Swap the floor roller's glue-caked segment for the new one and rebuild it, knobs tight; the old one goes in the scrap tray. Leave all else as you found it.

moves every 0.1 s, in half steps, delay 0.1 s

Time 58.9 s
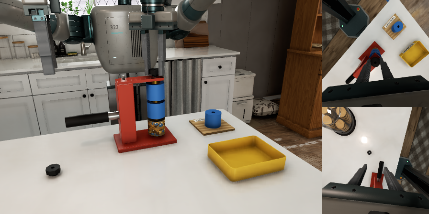C521 R432533402500600500471500596063e361486445 L495544433500600500597500475032e563460482

L504498505500358500500e465454520
L502498506500358500500
L502498506500356500500
L502498506500356500500
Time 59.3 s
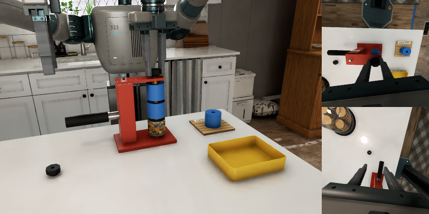C521 R432533402500600500471500596063e361486445 L495544433500600500584500555032e557451486

L502498506500356500500
L502498506500358500500e441450522
L501498504500364500500
L501498504500404500500
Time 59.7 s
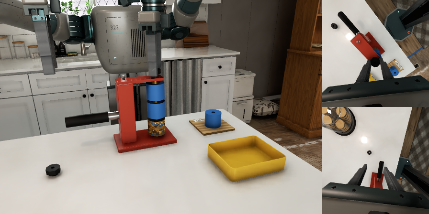C521 R432533402500600500471500596063e361486445 L495544433500600500516500599032e550443490

L501498504500448500500
hold
hold
hold
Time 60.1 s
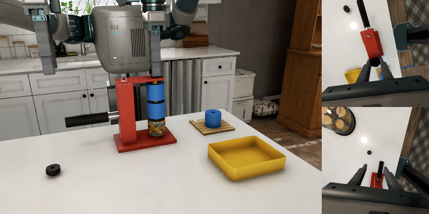C521 R432533402500600500471500596063e361486445 L495544433500600500483500599032e544438493

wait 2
L501498504500506500514
L501498504500520500500e516516488
L501498504500558500500e548542474
L504498502500598500500
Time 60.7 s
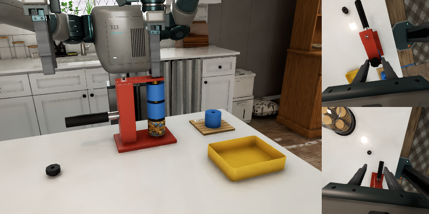C521 R431533402500600500471500596063e361486445 L495544434500600500490500599046e544438493

L504500499500626500500
L504498499500638500500
L501498502500642500500
L501498504500642500500
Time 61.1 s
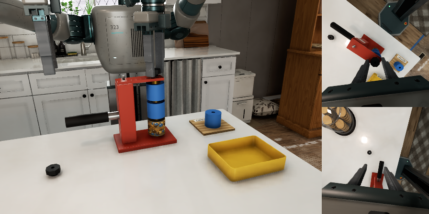C521 R432533402500600500471500596063e361486445 L495544433500600500557500582046e554447488

L501498504500642500500
L501500504500644500500e533554477
L501500502500644500500
L501500502500644500500
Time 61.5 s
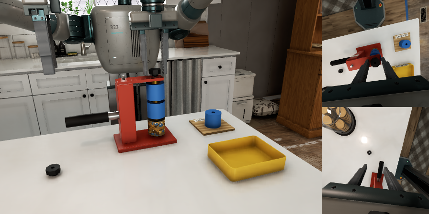C521 R432533402500600500471500596063e361486445 L495544434501600500599499512046e561456484

L501498502501642502500e524550478
L502498503501642502500
L501498504500642500500
L501498504500644500500
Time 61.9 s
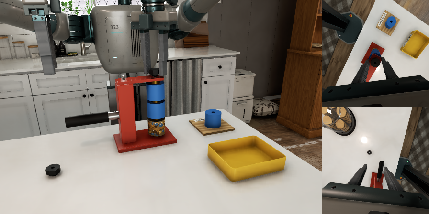C521 R432533402500600500471500596063e361486445 L495544433500600500576500435046e565464480

L501498502500644500500e512546483
L501498502500644500500
L501500502500642500500
L501500504500642500500e506538485
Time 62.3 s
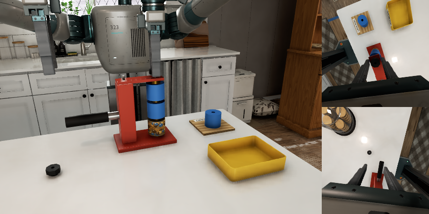C521 R432533402500600500471500596063e361486445 L495544433500600500502500400046e568472478

L501500504500638500500
L501498504500636500500e503524490
L501498502500636500500
L501498502500638500500e498526488
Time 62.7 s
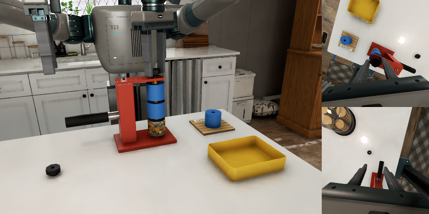C521 R432533402500600500471500596063e361486445 L495544433500600500429500430046e569477476

L500498503500642500500
L502498503500642500500
L501500504500642500500e500534487
L502498503500640500500
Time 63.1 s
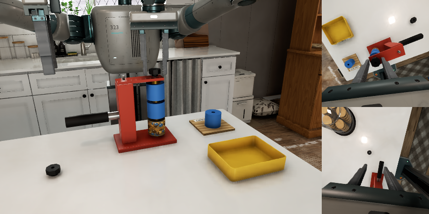C521 R432533402500600500471500596063e361486445 L495544433500600500400500504046e570482474

L501498502499606498500
L500498503499560498500
hold
L501498504500506500500
